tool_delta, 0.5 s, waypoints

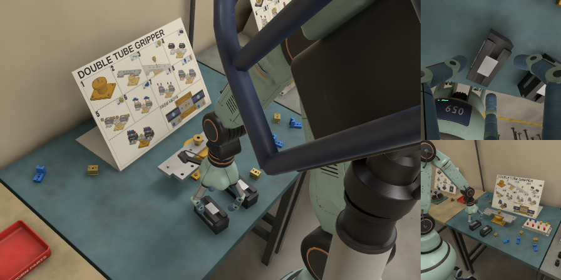R 78 817 645, 0 100 0, 78 0 63, 70, tips 0 -43 146, 37 21 147, -37 22 146. Base. Camera 889, 6 69 72, 100 -8 0

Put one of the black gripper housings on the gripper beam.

R500503542500499498501t500500500i501500499m500500500 B500500500
